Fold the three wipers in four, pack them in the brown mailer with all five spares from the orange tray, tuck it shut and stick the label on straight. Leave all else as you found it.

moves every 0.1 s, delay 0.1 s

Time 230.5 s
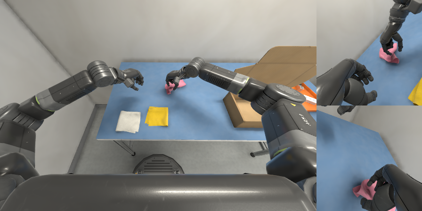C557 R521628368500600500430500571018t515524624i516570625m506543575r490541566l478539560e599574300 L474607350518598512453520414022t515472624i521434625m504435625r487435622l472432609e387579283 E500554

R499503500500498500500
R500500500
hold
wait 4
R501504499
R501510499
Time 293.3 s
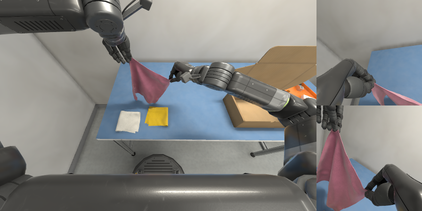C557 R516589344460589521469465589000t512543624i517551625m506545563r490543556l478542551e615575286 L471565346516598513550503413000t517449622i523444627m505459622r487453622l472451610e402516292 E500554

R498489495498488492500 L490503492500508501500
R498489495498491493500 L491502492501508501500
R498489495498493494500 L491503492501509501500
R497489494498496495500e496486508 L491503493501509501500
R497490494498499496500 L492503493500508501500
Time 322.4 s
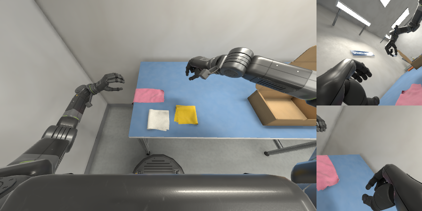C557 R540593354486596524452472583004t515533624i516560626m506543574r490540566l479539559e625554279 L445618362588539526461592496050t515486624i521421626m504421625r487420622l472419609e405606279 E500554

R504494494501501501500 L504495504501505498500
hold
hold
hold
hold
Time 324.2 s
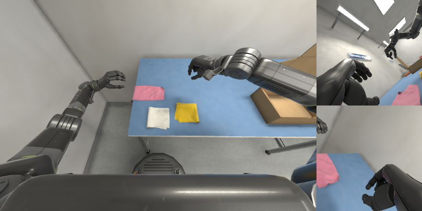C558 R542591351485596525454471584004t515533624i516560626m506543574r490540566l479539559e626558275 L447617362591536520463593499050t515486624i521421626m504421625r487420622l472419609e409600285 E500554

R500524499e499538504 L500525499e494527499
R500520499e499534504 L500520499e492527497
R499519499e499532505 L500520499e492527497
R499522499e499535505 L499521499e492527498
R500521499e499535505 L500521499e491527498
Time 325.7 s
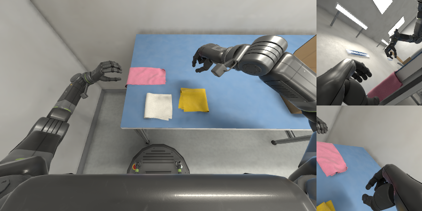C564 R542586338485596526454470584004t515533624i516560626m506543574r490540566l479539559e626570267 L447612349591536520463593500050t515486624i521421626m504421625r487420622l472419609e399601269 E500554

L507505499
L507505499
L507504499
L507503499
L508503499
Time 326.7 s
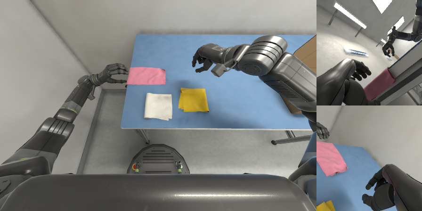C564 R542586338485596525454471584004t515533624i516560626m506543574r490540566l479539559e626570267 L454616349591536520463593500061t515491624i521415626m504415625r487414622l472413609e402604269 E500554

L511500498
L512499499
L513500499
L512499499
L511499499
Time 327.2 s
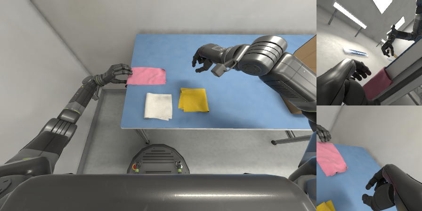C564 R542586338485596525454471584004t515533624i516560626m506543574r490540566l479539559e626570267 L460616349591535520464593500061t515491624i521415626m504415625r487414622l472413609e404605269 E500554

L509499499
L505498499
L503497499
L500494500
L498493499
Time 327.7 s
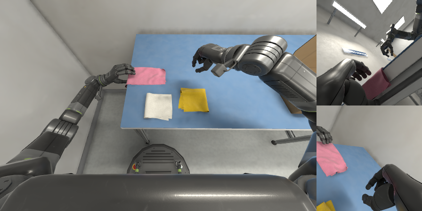C564 R542586338485596525454471584004t515533624i516560626m506543574r490540566l479539559e626570267 L463616349591535520464593500061t515491624i521415626m504415625r487414622l472413609e405606269 E500554

L494494499
L490497499t500497500i500502500m500503500r500503500l500502500
L490497500t500495500i500501500m500501500r500506500l500505500
L491496500t501488500i500504500m500503500
L495494499t500498500i501500500m500501500r500501500l500501500
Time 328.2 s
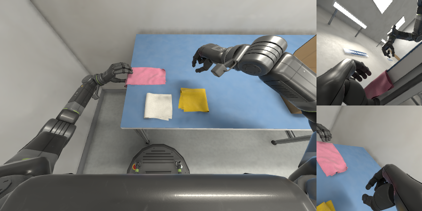C564 R542586338485596525454471584004t515533624i516560626m506543574r490540566l479539559e626570267 L460614349591535520464593500056t515488624i521416626m504416625r487418622l472417609e403605269 E500554

L496492499t500499500i500501500m500503500r500502500l500502500
L497491499t500501500i500505500m500505500r500503500l500503500
L497491499t500499500i500505500
L497491499t500501500i500501500m500501500
L498491499t500493499i500502499m500502499r500504500l500504500
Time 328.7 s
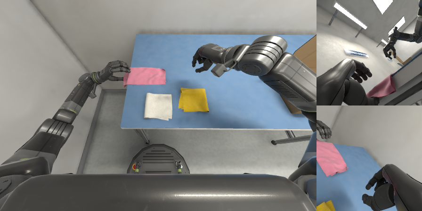C564 R542586338485596525454471584004t515533624i516560626m506543574r490540566l479539559e626570267 L458611349591535520464593500048t515484624i521422626m504422625r487422622l472420609e401604268 E500554

Lt500499500i500501500m500501500r501500500l501500500
Lt500496500i500504500m500502500r500505500l501504500
Lt500503500i500501500m500500501r500498500l500498500
Lt500502500
Li500499500
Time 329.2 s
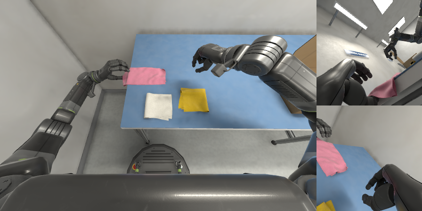C564 R542586338485596525454471584004t515533624i516560626m506543574r490540566l479539559e626570267 L458609349591535520464593500044t515482624i521424625m504423626r487424622l472422609e400603268 E500554

Li500501500m500502499r500501500l500501500
Lt500497500r500505500l500505500
L499500498t501489499i500505499m500504499r500506500l500506500
L499501498t500495500i500505500m500505500r500504500l500504500
L498502498t500495500i500503500m500502500r500503500l500503500
L498502499t501485497i500508499m500504499r500504500l500504500
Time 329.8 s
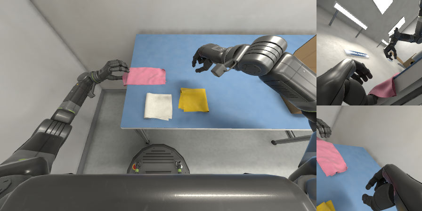C564 R542586338485596525454471584004t515533624i516560626m506543574r490540566l479539559e626570267 L457609349591535520464593500034t516476624i521428625m504427625r487428622l472426609e400604268 E500554

L499502499t500498500i500503500m500504500
L499501500t499499501i500503501r500504500l500504500
L499501499t499503502i500502501m500503501r500503500l500503500
L499501499t500499501i500504500m500504500r500505500l500505500
L499501499t500496500i500505500m500505500
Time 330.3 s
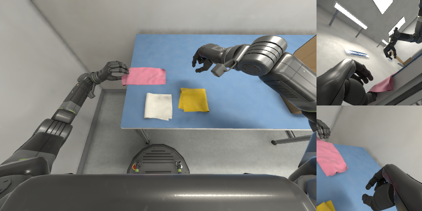C564 R542586338485596525454471584004t515533624i516560626m506543574r490540566l479539559e626570267 L457611349591535520464593500024t515472624i521433626m504432625r487434622l472431609e401604268 E500554

L499501499t500495500i500505500m500505500r500505500l501505500
L498501499t500495500i500505500m500504500r500504500l501504500
L498502499t500496500i500506500m500505500r500506500l500505500
Lt500496500i500505500m500505500l500505500
L499501500t500495500i500506500m500505500r500506500l500505500
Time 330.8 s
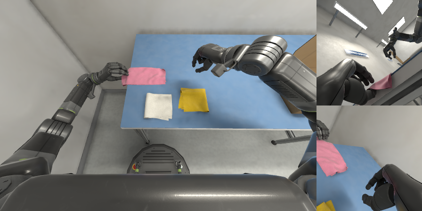C564 R542586338485596525454471584004t515533624i516560626m506543574r490540566l479539559e626570267 L456612349591535520464593500011t515466624i521441626m504439625r487441622l473439609e401604268 E500554

Li500506500m500505500r500506500l500505500
Lt500495500i500506500m500505500r500506499l500505500
Lt500495500i500507499m500505500r500506499l500505500
Lt500493500i500507498m500505500r500505500l500506500
Lt500492499m500505500
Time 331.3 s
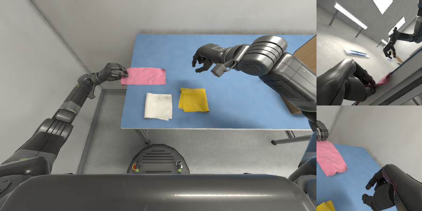C564 R542586338485596525454471584004t515533624i516560626m506543574r490540566l479539559e626570267 L456612349591535520464593500000t515461625i521447626m504447625r487450621l472447609e401604268 E500554

Lt500492497m500501499
Lt502475490i498514494m501505497
Lt505461480i497522490m501510495
Lt507454473i496527486m501512494
hold
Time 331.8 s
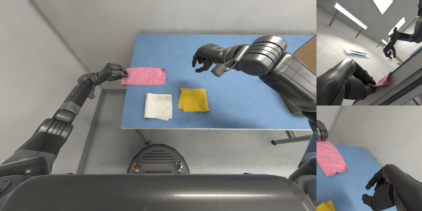C564 R542586338485596525454471584004t515533624i516560626m506543574r490540566l479539559e626570267 L456612349592535520464593500000t515460625i522448626m504450625r487453622l472451609e401604268 E500554

L500500499
hold
L500499499500500501500
L502495499500500502500
L504490499500500503500
L506487499500500505500
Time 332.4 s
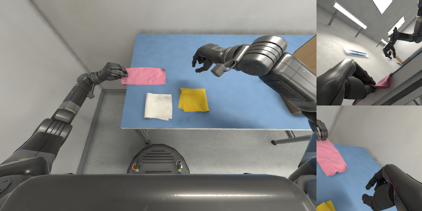C564 R542586338485596525454471584004t515533624i516560626m506543574r490540566l479539559e626570267 L456611349591536520463593500000t515459625i522449626m504451625r487453622l472451609e401603268 E500554

R500499499 L507484499500500506500
L508481500500501508500
L508481499500501509500
L509480500500501511500
L510480499499501512500
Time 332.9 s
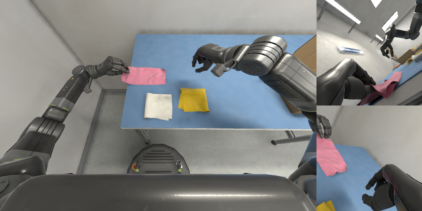C564 R542586338485596525454471584004t515533624i516560626m506543574r490540566l479539559e626570267 L460604349586548519452587500000t515459625i522449626m504451625r487453622l472451609e396599268 E500554

L511480500499502512500
L512483499499502513500
L513485499499501513500
L513485499499501514500
L513486499499501514500
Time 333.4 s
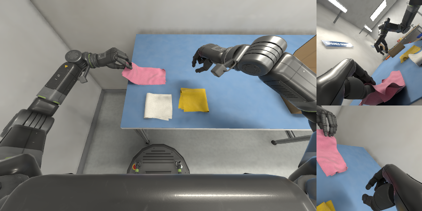C564 R542586338485596525454471584004t515533624i516560626m506543574r490540566l479539559e626570267 L465597349574566516433575500000t515459625i522449626m504451625r487453622l472451609e391591272 E500554

L514487500499501514500
L515490500498501514500
L516490499498502515500
L517492499498502515500
L517493499499501515500
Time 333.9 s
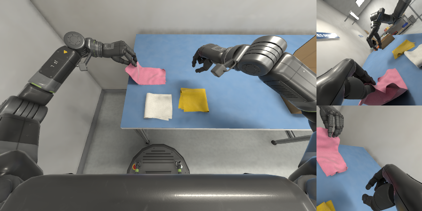C564 R542586338485596525454471584004t515533624i516560626m506543574r490540566l479539559e626570267 L471593349558581512419558499000t515459625i522449626m504450625r487453622l472451609e391581279 E500554

L518495499498501516500
L519494499498501516500m501511493
L520495500498501516500
L520496500498501515500
L519498499498501515500
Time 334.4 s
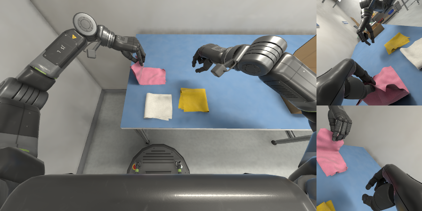C564 R542586338485596525454471584004t515533624i516560626m506543574r490540566l479539559e625570267 L480591349532595507405532500000t515458625i522449626m508450626r487453622l472451609e396571288 E500554

L518499499497500515500
L518501499497500515500
L518503499497500515500
L517505499498500515500
L517507500498500514500t506457474
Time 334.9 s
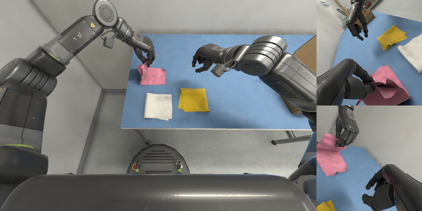C564 R542586338485596525454471584004t515533624i516560626m506543574r490540566l479539559e625570267 L487592349509600502400509500000t515458625i522448626m508449626r487453622l472451609e406562297 E500554

L517507499498500513500
L516508499499500512500
L515509499500500511500
L514510499500500510500
L513511499500500509500
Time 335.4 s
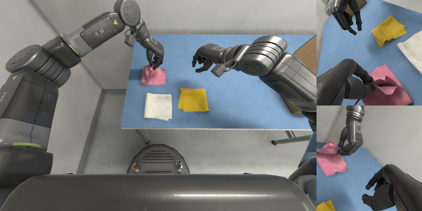C564 R542586338485596525454471584004t515533624i516560626m506543574r490540566l479539559e625570267 L495597349485599499401485500000t515457625i522448626m508449626r487453622l472451609e419557303 E500554

L512512499500500508500
L512513499500500507500
L511513499500500506500
L510512499501500505500
L508510499501500504500
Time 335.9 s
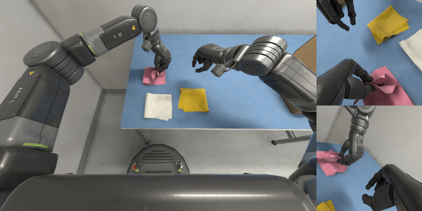C564 R542586337485596525454471584004t515533624i516560626m506543574r490540566l479539559e625570267 L501603349473596499404473500000t515457625i522448626m508448626r487453622l472451609e429556306 E500554

L504506499
hold
L499499499
hold
hold
R502498498500498499500 L500499499500500502500
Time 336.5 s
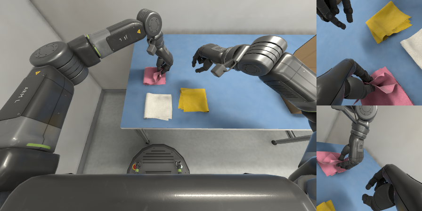C564 R542586337485596525454471584004t515533624i516560626m506543574r490540566l479539559e625570267 L503606349470595500405470500000t515457625i522448626m508448626r487453622l472451609e432556307 E500554

R505497497500495499500 L501499499500500504500
R510494496499493498500 L502498499500500506500
R512493495498491498500 L502498499501500508500
R514492494498489498500 L503499499501500509500
R515493494497488498500 L503500499500500509500
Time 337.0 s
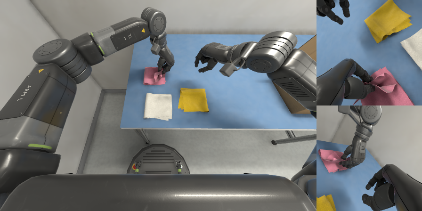C564 R545584336485596523446473580004t515533624i516560626m506543574r490540566l479539559e628568264 L503606349463593500407463500000t515457625i522448626m508448626r487453622l472451609e436554307 E500554

R516492494497488497500 L503500499500500509500
R516491494497488497500 L502499499500500510500
R516492494498487497500 L502499499501500510500
R516492495498487497500 L502499499500500509500
R516492495498488498500 L502499499500500508500
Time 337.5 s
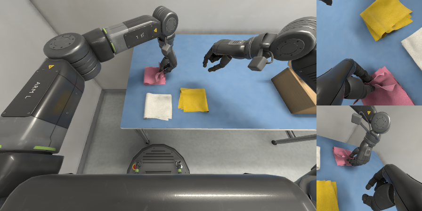C564 R553581333486598515430479568004t515533624i516560626m506543574r490540566l479539559e631563259 L504606349449586500414449500000t515457625i522448626m508448626r487453622l472451609e445551308 E500554

R514492496497489498500 L501499499500500508500
R512494496498490498500 L501499499501500507500
R510494497498492498500 L501498499501500506500
R507496498499494498500 L500498499500500504500
hold
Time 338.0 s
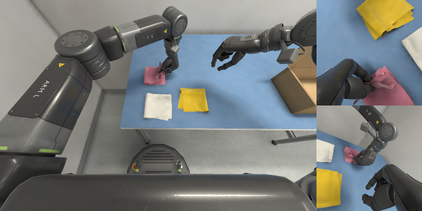C564 R560578332487599510418484555004t515533624i516560626m506543574r490540566l479539559e631562258 L505605349438579500421438499000t515457625i522448626m508448626r487453622l472451609e453550308 E500554

hold
R499499499
hold
L499499499
hold
Lt506459475i496526486
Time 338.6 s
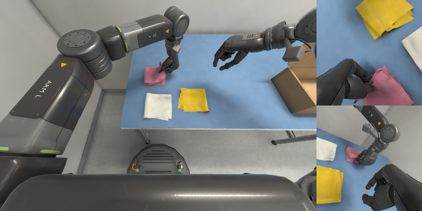C564 R561578332487599509416485553004t515533624i516560626m506543574r490540566l479539559e631562258 L505605349437578500422437500000t515457625i522448626m508448626r487453622l472451609e454549308 E500554

Lt504473486i497516493m496508495r500495500l500496500
L499498499t501491496i498506497m496503497r500494500l499495500
L501497499t501508500i500494499m497494499r500488500l500489500
L503496499t502504500i501500499m500499499r500496500l500495500
L506497498t502510501i500494499m500494500r500493500l500494500
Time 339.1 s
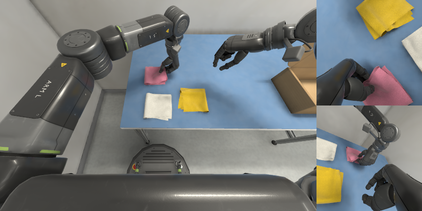C564 R561578332487599509416485553004t515533624i516560626m506543574r490540566l479539559e631562258 L505605349437578499422437500000t514459624i521445626m504445625r487444622l472443609e454549308 E500554

L506498498t500512500i500490499m500490500r500491500l501492500
Lt500509500i500490500m500491500
Ll501493500
hold
L499499499
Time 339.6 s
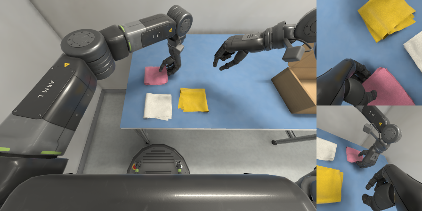C564 R561578332487599509416485553004t515533624i516560626m506543574r490540566l479539559e631562258 L507605349437578499422437500021t515471624i521434625m504435625r487435622l473433609e456549307 E500554

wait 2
L502500499500500498500
L506500500500501496500t500501500m500499500r500499500l500499500
L509500500500501493500
L512499499500500491500t500502500i500499500m500498500r500498500l500499500
L512497499500500490500t500507500i500493500m500493500r500493500l500494500
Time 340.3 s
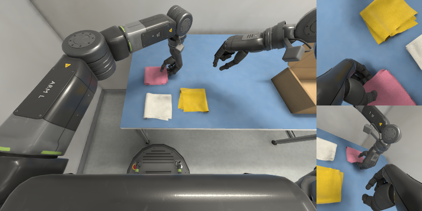C564 R561578332487599509416485553004t515533624i516560626m506543574r490540566l479539559e631562258 L510605350441581500419441500023t515472624i521434625m504434625r487434622l473431609e457550307 E500554

L512494499500500489500t500508500i500492500m500492500r500492500l500492500
L508491499501500488500
L504489498501500487500i500497500
L500486497500500487500
L499483497500500487500
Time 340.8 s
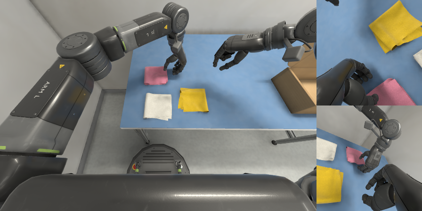C564 R561578332487599509416485553004t515533624i516560626m506543574r490540566l479539559e631562258 L516603350455589501411455500039t515480624i521426625m504426625r487426622l473424609e451551308 E500554

L499481497500500488500
L498481496500500489500
L498481496499500491500
L498483496500500492500
L499488497500500495500
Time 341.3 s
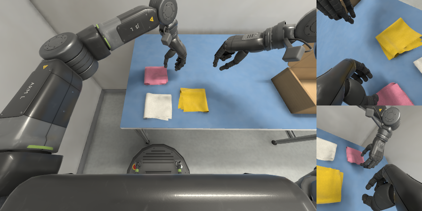C564 R562578332487599509416485553004t515533624i516560626m506543574r490540566l479539559e631562258 L516595348475597500403475500039t515480624i521426625m504426625r487425622l473423609e441551308 E500554

L499494498
hold
hold
hold
Ri500502500
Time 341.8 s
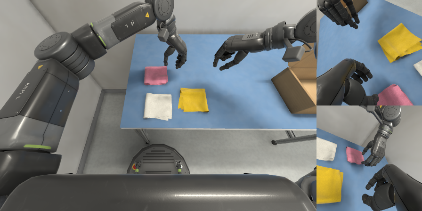C564 R562578332487599509416485553004t515533624i516560626m506543574r490540566l479539559e631562258 L517592348480598500402480500039t515480624i521426625m504426625r487425622l473423609e439551308 E500554

Rt500492502i500511502m500501506r500500503l500500501
Rt499477503i500525503m499510530r499498517l501496509
Rt500464500i503536500m498537546r497520546l500505533
Rt500464497i504531497m498559540r496552551l496535547
Ri504520496m499551519r498566533l491565531
Ri503509497m500525502r500547508l494554509
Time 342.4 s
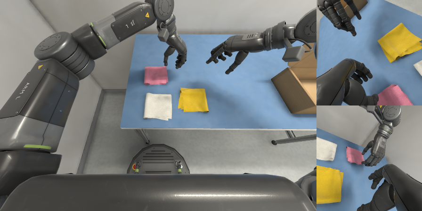C564 R562578332487599509416485553073t515499626i518597627m504578622r488558614l479545596e631562258 L517592348480598500402480500039t515480624i521426625m504426625r487425622l473423609e439551308 E500554

Rm500509499r501518498l498528495
Rr500506498l500509496
Ri500501500
hold
Rr500501500
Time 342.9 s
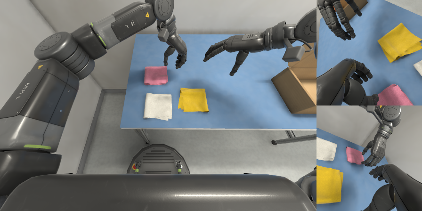C564 R562578332487599509416485553096t515488623i521606624m504606625r487606621l472601604e631562258 L517592348480598500402480500039t515480624i521426625m504426625r487425622l473423609e439551308 E500554

R497500499499498499500t500510501i500489501m500494500r500493500l500488506 L496499497500499498500t500506500i500495500m500495500r500495500l500495500
R493502499499495499500t500516501i500488501m500488500r500487500 L491499492500499495500t500511500i500490500m500490500r500490500l500490500
R488506500499491498500t500515501i500488500m500488500r500487500l500496502 L486499488500498493500t500509500
R485508500499488497500t500505500i500495500m500488500r500489500l500498501 L483499484500498491500
R484510500498487496500t500504500i500494500m500495500r500494500l500498501 L483500482500498491500
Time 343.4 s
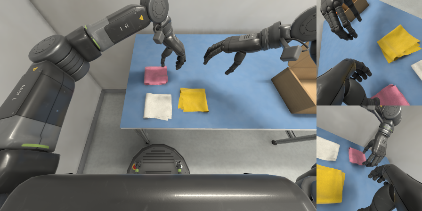C564 R560579332488599507414486549080t515500624i521595625m504597625r487596621l472592608e630563261 L515592346483599500401483499054t515488624i521419625m504419625r487418622l473416610e433553307 E500554

R484512499498487496500m500495500r500496500 L482500481500498491500t500501500
R484515499498487496500t500508500i500496500m500500501 L483501481499498492500
R483517499499487496500t500501500i500499500m500498500 L484501480499499493500
R484517499499488497500t500502500i500498500r500497500l500497500 L486503480
R485519499499489497500t500508500i500494500m500496499 L487505480500500498500
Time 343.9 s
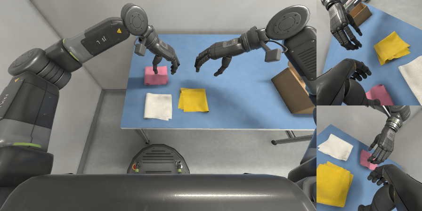C564 R552587332494600502404493527064t515509624i521587625m504589626r487588621l472590609e624567270 L507593337499600500400499496060t515491624i521416625m504416625r487416622l473413609e416559302 E500554

R487520499499490497500t500501500i500497500m500498500l500499500 L488509481
R487521499500491497500t500504500i500497500m500498500e491506509 L490512482
R489520499500493498500t500496500i500501500 L491516483
R490519499500494498500m500499500l501499500 L493517485
R492518498500495498500t500497500 L494517487
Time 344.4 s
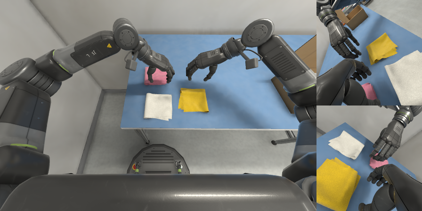C564 R547596332498600500401498512057t515512624i521583625m504586625r487585621l472588609e619571276 L503597329501600500400501495060t515491624i521416625m504416625r487416622l473413609e408563298 E500554

R493516498500496499500i500501500 L496514489
R495511499 L497510492
R497505499500499500500 L498505495
hold
hold
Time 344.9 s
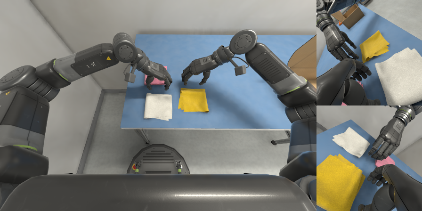C564 R544604331500600500400500505060t515509624i521584625m504585625r487585621l473587609e617574277 L500605323501600500400501496060t515491624i521416625m504416625r487416622l473413609e405567296 E500554

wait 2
R500502500 L500502500
R500505501 L500505500
R500508501 L500507499500500501500
R500508500 L500507498
R500508498 L500508497
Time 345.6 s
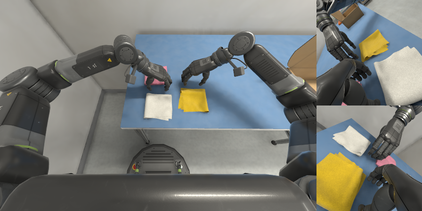C564 R544606332500600500400500505060t515509624i521584625m504585625r487585621l473587609e617575277 L500606324501600500400501496060t515491624i521416625m504416625r487416622l473413609e405567295 E500554

R500508497 L499509496
R500505494 L499506494
R500502490 L499502492
R500499487501500500500 L500499489
R500499485 L500499487
